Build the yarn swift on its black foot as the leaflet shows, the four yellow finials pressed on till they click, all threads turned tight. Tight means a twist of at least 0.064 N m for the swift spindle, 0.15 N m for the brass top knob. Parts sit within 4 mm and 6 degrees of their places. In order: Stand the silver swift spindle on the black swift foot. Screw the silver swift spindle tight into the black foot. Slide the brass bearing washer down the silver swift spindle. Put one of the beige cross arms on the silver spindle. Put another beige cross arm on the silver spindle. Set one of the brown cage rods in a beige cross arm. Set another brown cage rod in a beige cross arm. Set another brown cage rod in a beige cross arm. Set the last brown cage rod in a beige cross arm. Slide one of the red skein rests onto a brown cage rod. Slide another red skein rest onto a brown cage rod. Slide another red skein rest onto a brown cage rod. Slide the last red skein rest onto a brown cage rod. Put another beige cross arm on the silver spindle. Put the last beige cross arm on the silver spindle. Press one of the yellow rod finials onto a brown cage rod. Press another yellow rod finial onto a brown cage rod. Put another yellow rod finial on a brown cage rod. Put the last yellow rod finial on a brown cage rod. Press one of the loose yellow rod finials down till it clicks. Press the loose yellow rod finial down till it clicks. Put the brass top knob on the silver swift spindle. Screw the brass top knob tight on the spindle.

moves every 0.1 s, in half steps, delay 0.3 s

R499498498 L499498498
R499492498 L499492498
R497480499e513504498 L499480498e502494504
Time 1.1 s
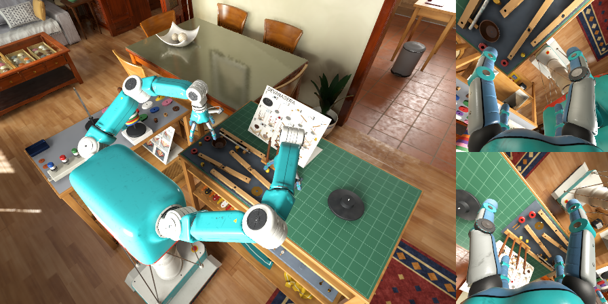C549 R550696386499600500422499563126t500427623i572500623m500572623r428500623e524656320 L470700456500600500577500437126t500573623i573500623m500427623r427500623e403659479

R497464499e519498497 L497464499e503482505
R499454498e515486499 L499452498e504470503
R499444498e513478503 L498444496e504464498
R498444496e511474503 L498444496e503462496
R499450498e508474503 L500450500e502464499
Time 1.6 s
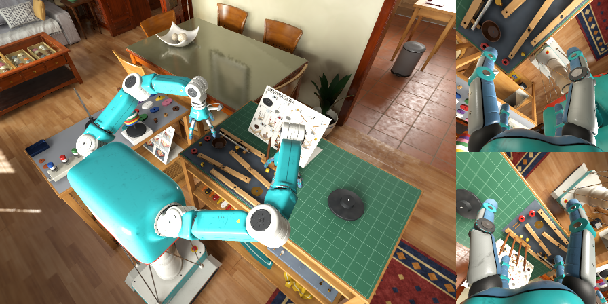C549 R550689386499600500422500563126t500427623i572500623m500572623r428500623e527654320 L470693456500600500577500437126t500573623i573500623m500427623r427500623e403655479

R500456500e508474503 L498456501e500466500
R500458500e508474503 L497458499e500466500
R497460499e507476501 L499460498e501468502
R497462499e510478502 L499462498e503468501
R499468498e509480500 L499470498e502472504
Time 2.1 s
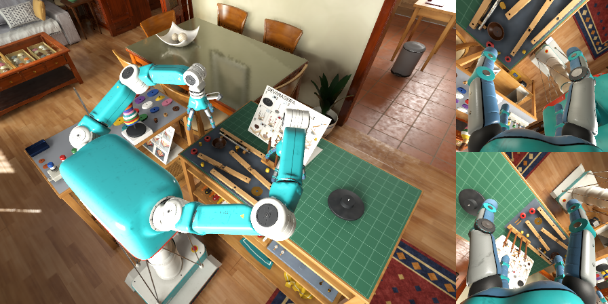C549 R550676386499600500422500563126t500427623i572500623m500572623r428500623e529647321 L470680456500600500577500437126t500573623i573500623m500427623r427500623e404645479

R499482498e510496502 L499484498e502486504
Re507506501 Le501500502
hold
hold
L497494499
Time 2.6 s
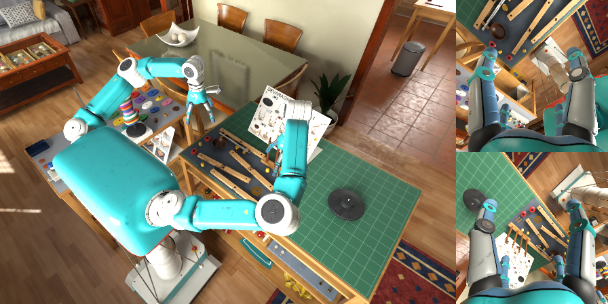C549 R549670386499600499422500563126t500427623i572500623m500572623r428500623e531644322 L470675456500600500577500437126t500573623i573500623m500427623r427500623e404640479

hold
B500500502
B500500505
B499500512
B499500518
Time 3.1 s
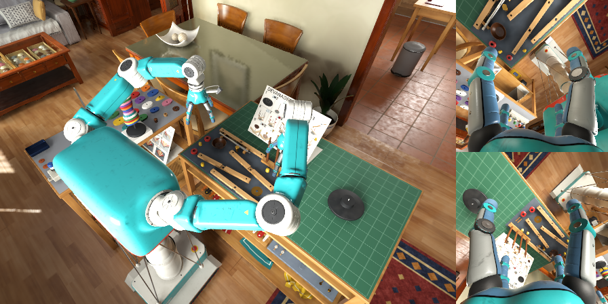C549 R550670386499600499422500563126t500427623i572500623m500572623r428500623e531644322 L470674456500600500577500437126t500573623i573500623m500427623r427500623e404640479

B499501524
R498496501 B499502528
B498502532
B498503536
R499498498 L497498499 B498505543
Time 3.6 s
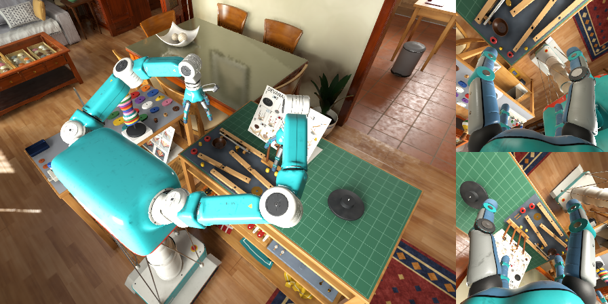C549 R549670393499600499419500559126t500427623i572500623m500572623r428500623e534644327 L466674458500600500581500441126t500573623i573500623m500427623r427500623e400640479

B498506547
B497507551
B497509556
B498510561
R499498503 B498512566
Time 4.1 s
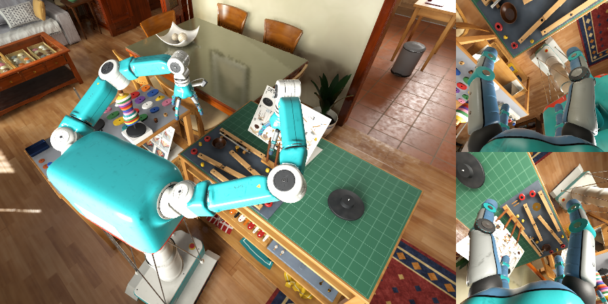C549 R545670416499600499410500544126t500427623i572500623m500572623r428500623e542644349 L452675466500600500589500455126t500573623i573500623m500427623r427500623e383640475

L499498503 B498514570
B498515576
B499518578
L498498501 B500520581
R497498504 B499522582
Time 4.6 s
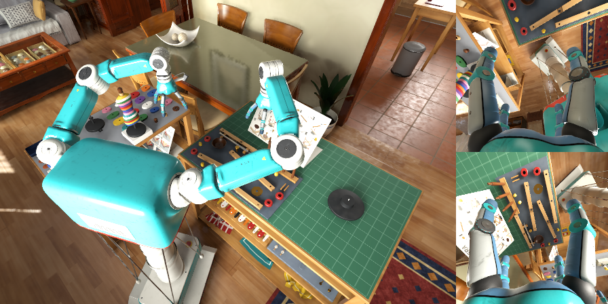C549 R534670445499600499403500523126t500427623i572500623m500572623r428500623e545644380 L432674473500600500597500477126t500573623i573500623m500427623r427500623e362640466

B499524581
B499526584
B499529581
B498531582
L501496497 B498534583
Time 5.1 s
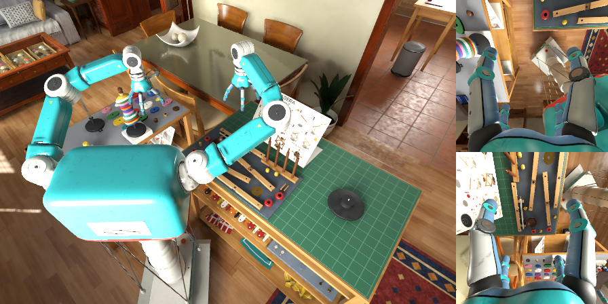C549 R509670480500600499400500493126t500427623i572500623m500572623r428500623e540644422 L403674476500600500600500507126t500573623i573500623m500427623r427500623e339640448

B498537578
R499498498 B497540578
L499498498 B497542578
B496545578
B496549576
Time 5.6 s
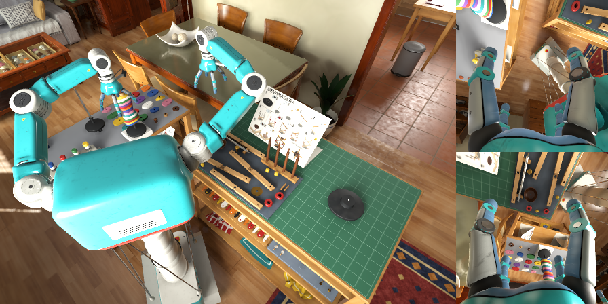C549 R476670507500600499407500464126t500427623i572500623m500572623r428500623e525644455 L376674472500600500593500536126t500573623i573500623m500427623r427500623e324640429

B496551578
B497554571
B496557562
B496560556
B495563555
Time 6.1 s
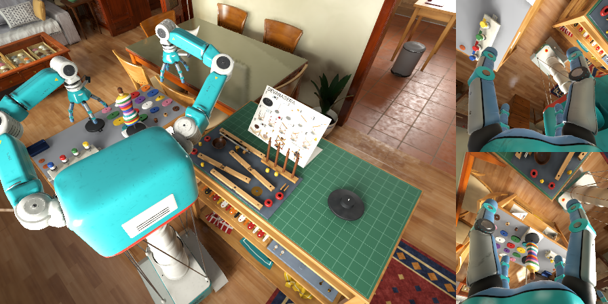C549 R425670525501600499426500433126t500427623i572500623m500572623r428500623e486644498 L344674457500600500574500567126t500573623i573500623m500427623r427500623e311640396

B495565552
B495567556
R507496496 B495569570
B497571573
B499572576
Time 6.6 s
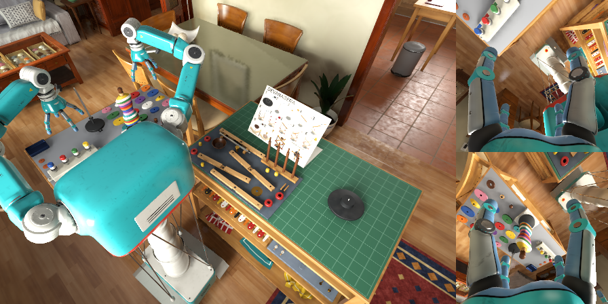C549 R396670528501600499441500419126t500427623i572500623m500572623r428500623e463644512 L330675445501600500560500580126t500573623i573500623m500427623r427500623e310640380

L497498499 B502574575
B506575556
B508577531
R509498504 L507496505 B507579518
B505581513
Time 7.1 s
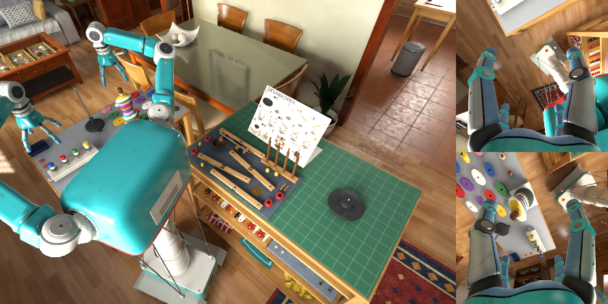C549 R357670520501600499465500406126t500427623i572500623m500572623r428500623e428644523 L316674422500600500535500594126t500573623i573500623m500427623r427500623e315640355

B504582510
B504583511
B503583515
R499498498 L499498498 B504584504
B503585496
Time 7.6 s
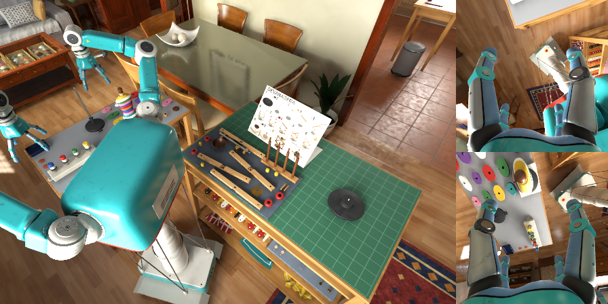C549 R337670514501600499478500402126t500427623i572500623m500572623r428500623e402644526 L310674411500600500522500598126t500573623i573500623m500427623r427500623e318640342

B503586493
hold
hold
hold
hold
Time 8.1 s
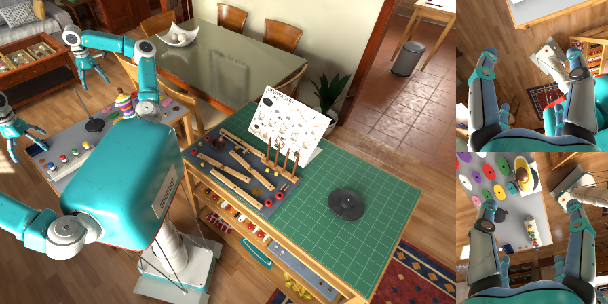C549 R340670516501600499476499403126t500427623i572500623m500572623r428500623e405644526 L311674414500600500525500597126t500573623i573500623m500427623r427500623e316640344

hold
hold
R513494503 L513494503
hold
R495498494 L495498496
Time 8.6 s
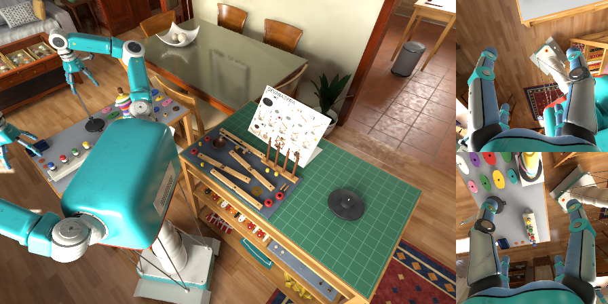C549 R334671513502600500478500402126t500427623i572500623m500572623r428500623e400644526 L308675411501600500522500598126t500573623i573500623m500427623r427500623e317640341

hold
R498498501i501500500r499500500 L496500502 B500500488
R518496513500504500500i506500497r494500497 L507496514500504500500
R541496519499506503500i512500494r488500494 L519492524498506501500
R532492510i515500492r485500492
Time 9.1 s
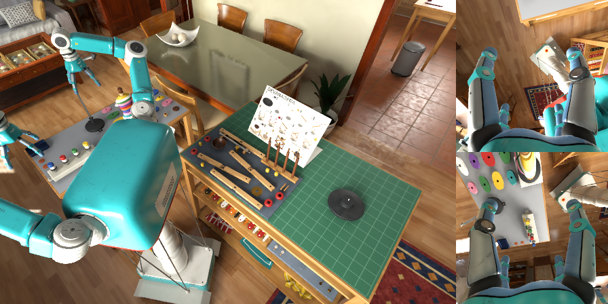C549 R332670511502600500480500402126t500427623i573500623m500572623r427500623e399644525 L307675408501600501520499598126t500573623i573500623m500427623r427500623e318640339

R487500496500498500500i514500491r486500491 L490502494500498500500
R470502495499496498500i510500493r490500493 L484504490502496499500
R487498496 L498498492
R504494494500498500500i504500496r496500496 L512492492501498502500
R504494494i503500497r497500497 L507494492
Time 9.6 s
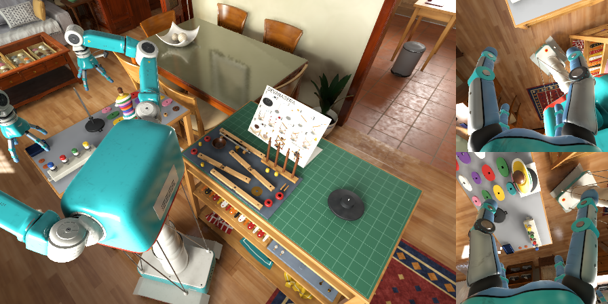C549 R340670515501600499475499403126t500427623i589500614m500572623r411500614e407645526 L310675413500600500525500597126t500573623i573500623m500427623r427500623e318640344

R498498505500508500500t500507500i504500496m500494500r496500496
R507500523500530500500t500512500m500488500
R525500539501550502500t500511500m500489500
R535500545501560502500t500509499m500490499
R535502547500564500500t500506500m500490500 L504496498
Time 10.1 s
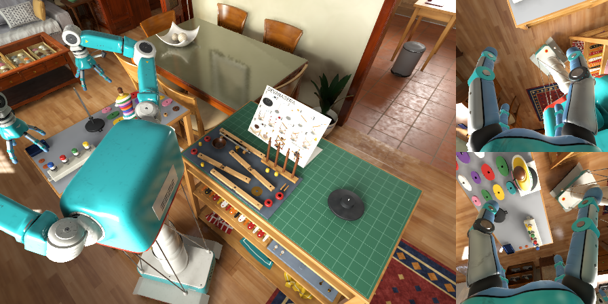C549 R339670515501600499471499404124t500432624i592500613m500569624r408500613e405644525 L310674412500600500524500597126t500573623i573500623m500427623r427500623e317640342

R531506547500566500500t500505500m500489500
R531508547500566500500t500505500m500488500
R535508545500564500500t500506500m500489500
R536510544500564500500t500508500m500488500
R534512543500564500500t500508500m500488500
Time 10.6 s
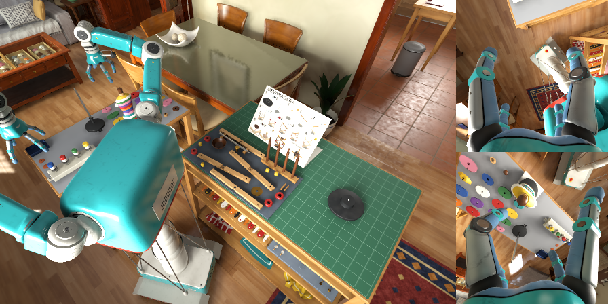C549 R347672528500600499423500436093t500445623i592500612m500551623r408500612e413646527 L310674412500600500524500597126t500573623i573500623m500427623r427500623e317640342

R529512539500556500500t500508500m500488500
R520508526500536500500t500507500m500488500
R513502511502518499500t500511500m500487500
R507500505502512499500t500512500m500492500e509490495
R507500505500512500500t500512500m500494500e510482493
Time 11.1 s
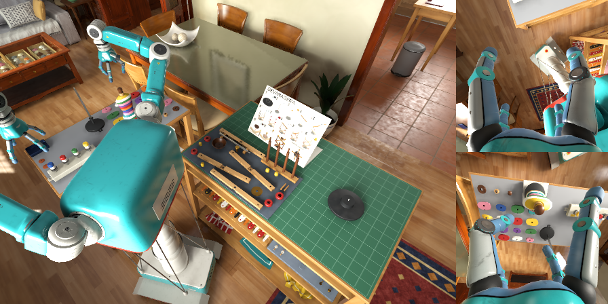C549 R356676540500600499401500489062t500457623i592500612m500532624r408500612e422648527 L310674412500600500524500597126t500573623i573500623m500427623r427500623e317640342

R507500505501510502500t500513500m500496500e512486494
R507502505500506500500t500505498m500491497e508486494
R505500504500504500500t500502500m500498500e505484493
Rt500504499m500495498e504490495
R503498501500502500500t500513496i502500499m500486493r498500499
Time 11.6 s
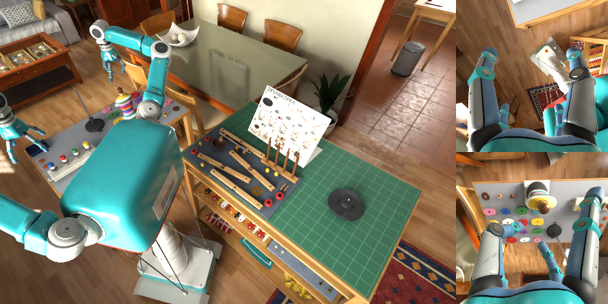C549 R357676541500600500400500499035t500474623i592500612m500523624r408500612e424645526 L310674412500600500524500597126t500573623i573500623m500427623r427500623e317640342

R504498500t500503500i504500497m500502500r496500497
Rm500506502 L503498501
Rm500509504
Rt500498501
hold
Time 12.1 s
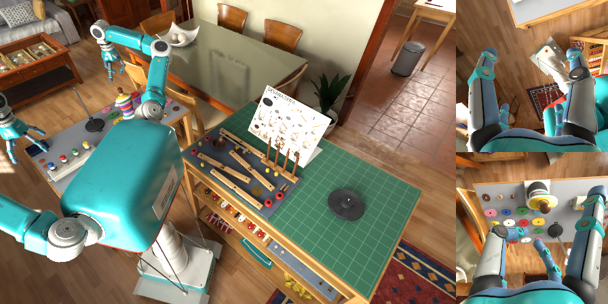C549 R357677542500600500400500501020t500481621i595500610m500515620r405500610e425643525 L310674412500600500524500597126t500573623i573500623m500427623r427500623e317640342

hold
hold
R504496500
hold
R504496498
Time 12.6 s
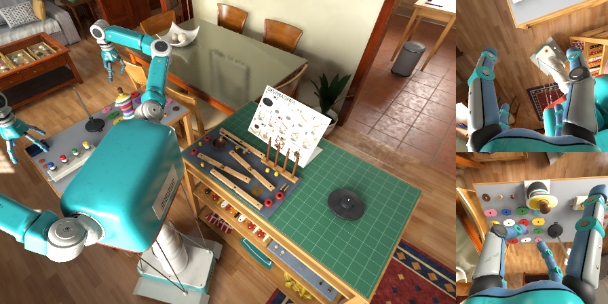C549 R357676542500600500400500501029t500478623i595500610m500521623r405500610e425643525 L310674412500600500524500597126t500573623i573500623m500427623r427500623e317640342

hold
hold
R514500502500468500500
R529504503500434500500
R539504505500420500500
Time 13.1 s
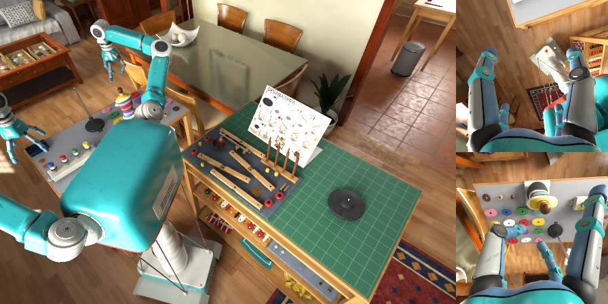C549 R358676542500600500400500501030t500478623i595500610m500521623r405500610e425644525 L310674412500600500524500597126t500573623i573500623m500427623r427500623e317640342

R539504505502416499500
R536504504502416499500
R538504503499414498500
R539504505500414500500
R539506505502414499500e523530502
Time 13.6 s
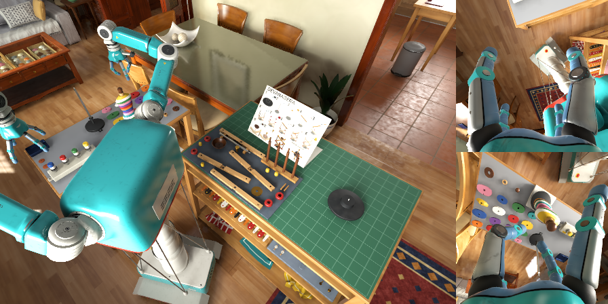C549 R365678543500600500419500441030t500478623i595500610m500521623r405500610e431648526 L310674412500600500524500597126t500573623i573500623m500427623r427500623e317640342

R538506503502414499500
R536504504500414500500
R538504503499414498500
R538504503502414499500e529506492
R539506505502414499500e534496487
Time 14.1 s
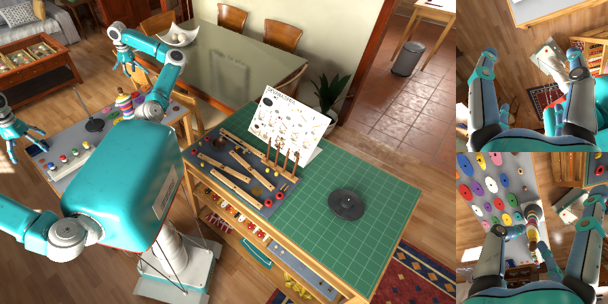C549 R376680544500600500496500400030t500478623i595500610m500521623r405500610e439657526 L310674412500600500524500597126t500573623i573500623m500427623r427500623e317640342

R539506505501414497500e536498486
R536504504500414500500e533496485
R536504504500412500500e536486479
R538506503500414500500e536484477
R538504503500414500500e535482475
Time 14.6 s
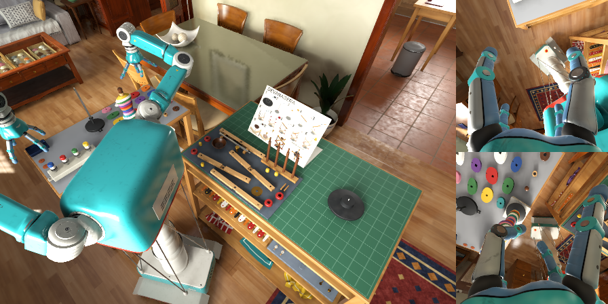C549 R386682546500600500570500428030t500478623i595500610m500521623r405500610e448658523 L310674412500600500524500597126t500573623i573500623m500427623r427500623e317639342

R539504505500414500500e532478475
R539504505502414499500e530472471
R536504504502412499500
R538504503499412498500
R536506504499414498500
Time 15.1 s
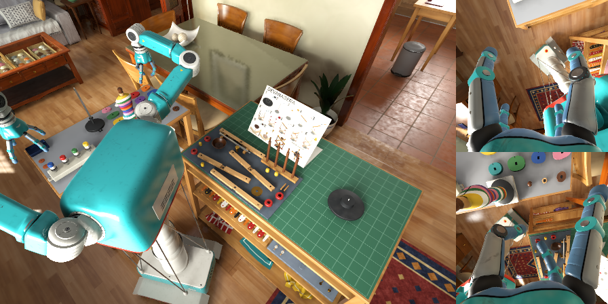C549 R395684547500600500600500493030t500478623i595500610m500521623r405500610e456653518 L310674412500600500524500597126t500573623i573500623m500427623r427500623e317640342

R537506506500416500500e524500481
R536504504500420500500
R530502502500430500500
R519502502500456500500
hold
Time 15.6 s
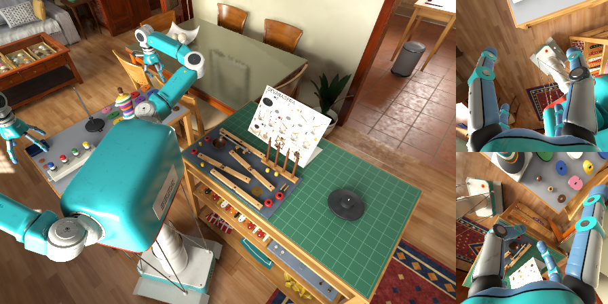C549 R405685549500600500574500567030t500478623i595500610m500521623r405500610e463652512 L310674412500600500524500597126t500573623i573500623m500427623r427500623e317640342

hold
hold
hold
R499498498 L501498497 B498499499
B493499493
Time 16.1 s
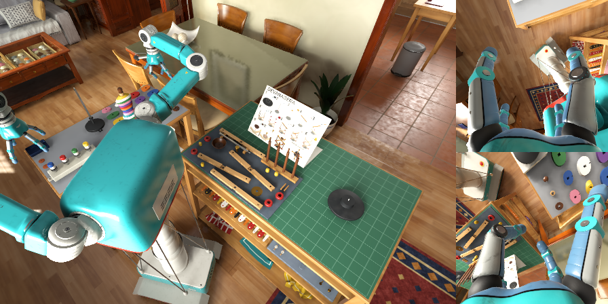C549 R408686549500600500554500584030t500478623i595500610m500521623r405500610e466653510 L310674412500600500524500597126t500573623i573500623m500427623r427500623e317640342

B483499482
B472500466
R514496497 B461501447
R514496497 L512494501 B452501435
B444501426
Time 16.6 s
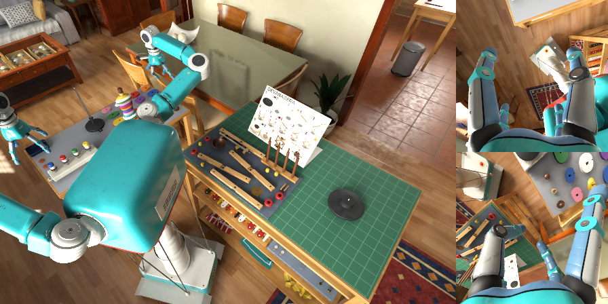C549 R417686547500600500556500583030t500478623i595500610m500521623r405500610e475653507 L316675412500600500526500596126t500573623i573500623m500427623r427500623e323640342

R502498499 B438502416
B436502411
B435501411
B436500411
L500498500 B441500414
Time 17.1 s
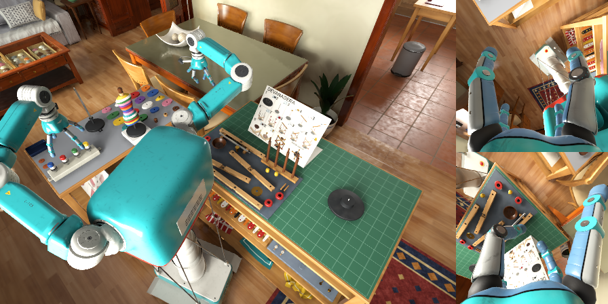C549 R472686533500600500569500572030t500478623i595500610m500521623r405500610e515653487 L349674419500600500543500590126t500573623i573500623m500427623r427500623e339640348

R500498500 B448499420
B456499430
R495498503 B466499441
L494500501 B478499455
R495498503 B489498471
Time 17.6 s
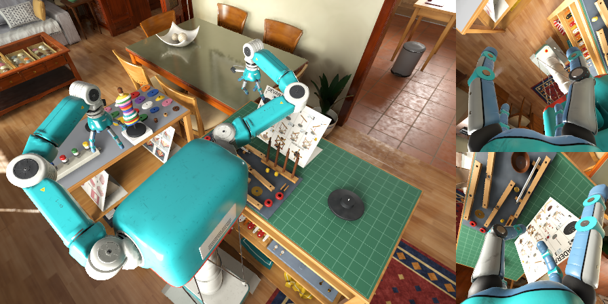C549 R532686506499600500583501555030t500478623i595500610m500521623r405500610e566653451 L388674421500600500561500579126t500573623i573500623m500427623r427500623e363640354

L495500503
R491498505 L494500501
hold
hold
R505498497
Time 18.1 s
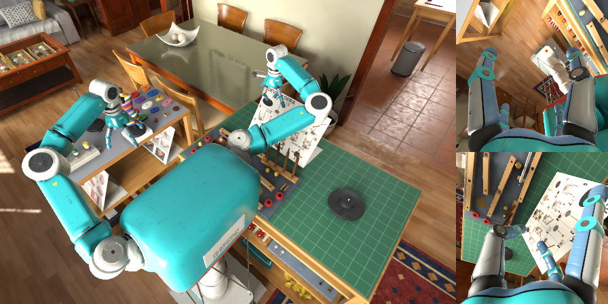C549 R551686496500600500588500547030t500478623i595500610m500521623r405500610e583653434 L399674424500600500568500573126t500573623i573500623m500427623r427500623e372640359

hold
hold
hold
L503496496
R499502498t500504500m500496500 L502498499 B500500500
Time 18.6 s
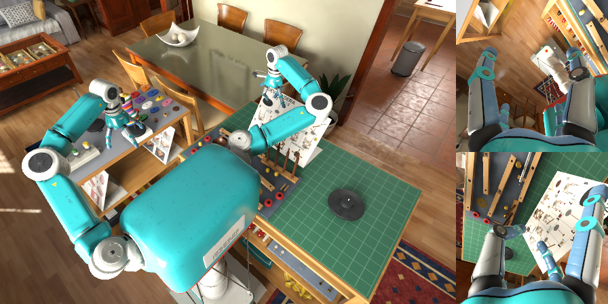C549 R551686495500600500588500547030t500478623i595500610m500521623r405500610e584653433 L400674424500600500569500573126t500573623i573500623m500427623r427500623e371640359

R485518497504496498500t500505500m500495500 L500498500
R470540493506494495500t500505500m500495500
R455560487508490494500t500503499m500495498
R445576485510488493500t500509496i499500501m500486494r501500501
R442588487512486492500t500503499i501500499m500496498r499500499e498504510
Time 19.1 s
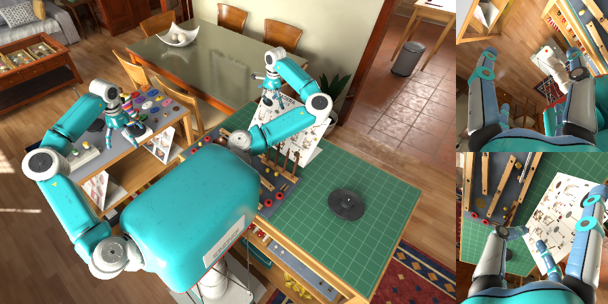C549 R549689495501600501587499549022t500482623i595500610m500518623r405500610e584653433 L400674424500600500569500573126t500573623i573500623m500427623r427500623e372640359

R442596487512484492500t500505498i499500501m500492497r501500501e493504522
R446600487512484492500t500496502i502500498m500507503r498500498e490498528
R452604486513486491500t500496502e483494538
R458606488514486493500m500507503e476494549
R461606489512486494500e468498561
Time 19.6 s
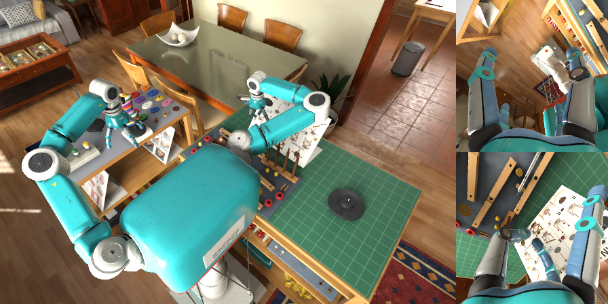C549 R533716491509599513579485559007t500488621i594500610m500509620r406500610e582653437 L400674424500600500569500573126t500573623i573500623m500427623r427500623e371640359

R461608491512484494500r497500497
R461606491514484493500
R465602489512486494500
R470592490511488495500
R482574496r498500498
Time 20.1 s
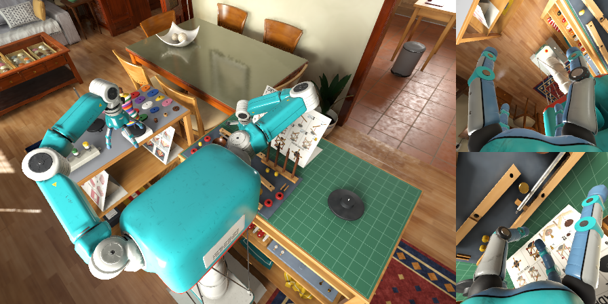C549 R524743489514596525570473566018t500484623i594500610m500515623r406500610e575652450 L400674424500600501569500573126t500573623i573500623m500427623r427500623e371640359

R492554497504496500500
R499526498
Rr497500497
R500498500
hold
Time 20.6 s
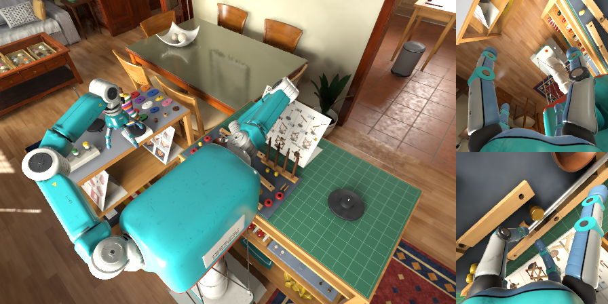C549 R518764487515593533563466569018t500484623i594500610m500515623r406500610e559660470 L400674424500600500569500573126t500573623i573500623m500427623r427500623e371640359

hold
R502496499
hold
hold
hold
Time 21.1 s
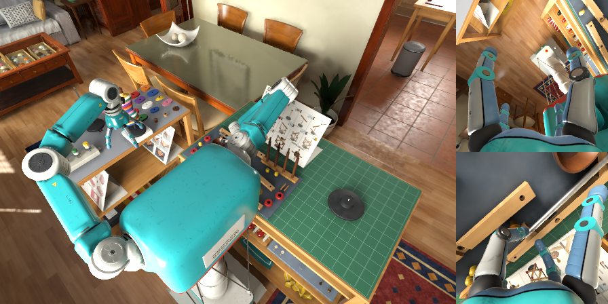C549 R518764487515593533563466569018t500484623i594500610m500515623r406500610e559660470 L400674424500600500569500573126t500573623i573500623m500427623r427500623e372640359

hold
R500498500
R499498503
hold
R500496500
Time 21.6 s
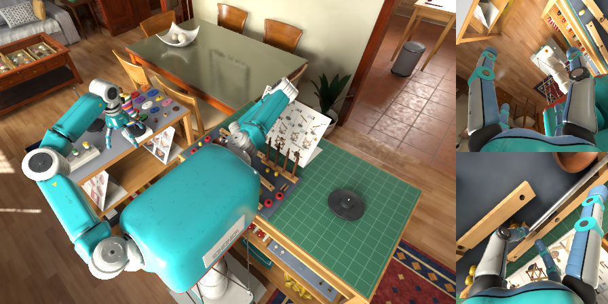C549 R518764487515593533563466569018t500484623i594500610m500515623r406500610e559660470 L400674424500600500569500573126t500573623i573500623m500427623r427500623e372640359

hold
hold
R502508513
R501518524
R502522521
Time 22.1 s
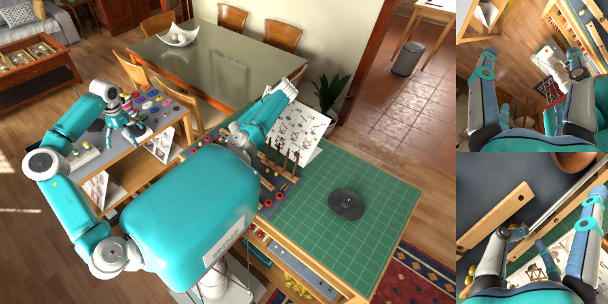C549 R518764488515593533563466569018t500484623i594500610m500515623r406500610e559660470 L400674424500600500569500573126t500573623i573500623m500427623r427500623e372640359

R504520512
R505518506
R505518506
R503518505
R503514505e485506510
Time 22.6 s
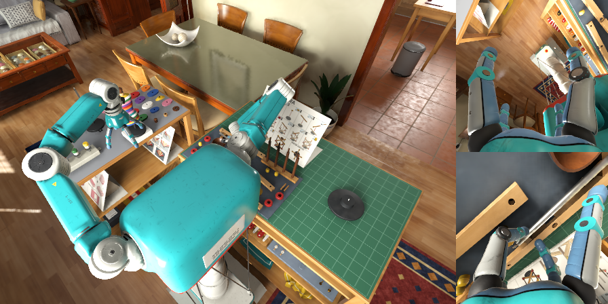C549 R518769492515593533563466569018t500484623i594500610m500515623r406500610e556662473 L400674424500600500569500573126t500573623i573500623m500427623r427500623e371640359

R502512504
R502508504
R504506503
R503504501
hold
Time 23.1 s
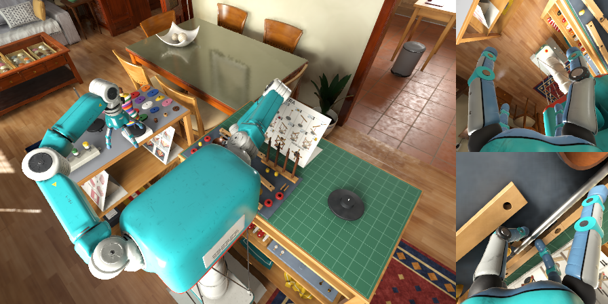C549 R519774494515593533563466569018t500484623i594500610m500515623r406500610e553665475 L400674424500600500569500573126t500573623i573500623m500427623r427500623e371640359

hold
hold
Rt500504500m500496500r498500498
hold
Rt500505500m500495500
Rt500505500m500495500
